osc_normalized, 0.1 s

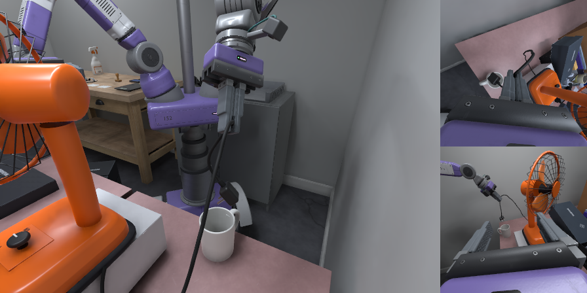R 391 -365 380, 82 56 -7, 57 -82 5, 94. L 673 -43 325, 52 -25 -82, 8 -94 33, 5. Camera 1000 -153 463, -86 25 -45, 28 96 -1

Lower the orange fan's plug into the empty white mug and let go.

[0.000, 0.000, 0.000, 0.000, 0.000, 0.000, -1.00, -0.011, -0.017, -0.018, 0.000, 0.000, 0.000, 0.98]
